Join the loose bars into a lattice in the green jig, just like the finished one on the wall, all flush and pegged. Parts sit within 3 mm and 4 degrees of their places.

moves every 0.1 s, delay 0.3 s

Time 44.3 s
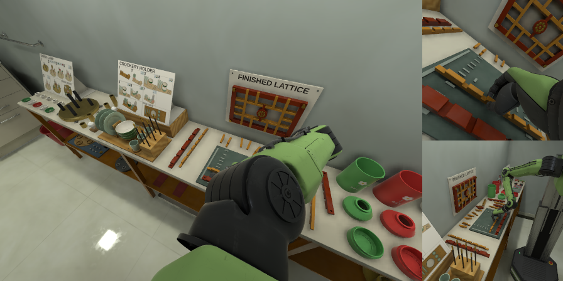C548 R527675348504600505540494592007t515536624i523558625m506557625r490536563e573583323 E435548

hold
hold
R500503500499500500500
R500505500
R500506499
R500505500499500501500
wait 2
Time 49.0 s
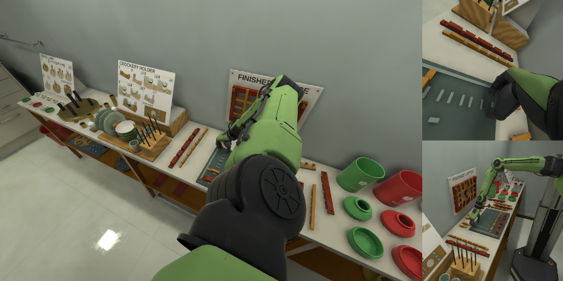C548 R517674391515598491425517564035t515522624i524572625m506572625r490540566e548561349 E435548

R496497489498492507500
R498499495
hold
hold
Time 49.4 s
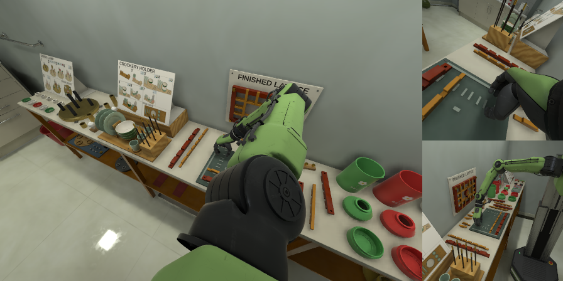C548 R514673383502599484408508538035t515522624i524572625m506572625r490540566e553565345 E435548

hold
B503500500
B512500500
B526500500
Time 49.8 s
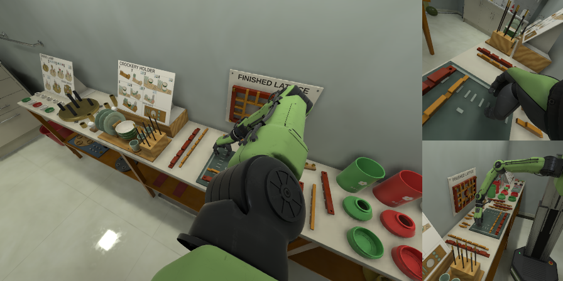C548 R513672381500599483407506535035t515522624i524572625m506572625r490540566e554566345 E435548

B539500500
B550500500
B558500500
B563500500
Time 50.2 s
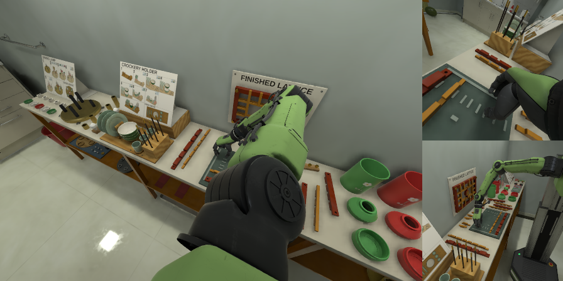C548 R513672382499599483407505535035t515522624i524572625m506572625r490540566e554566345 E435548

B564500500
B562500500
B557500500
B549500500
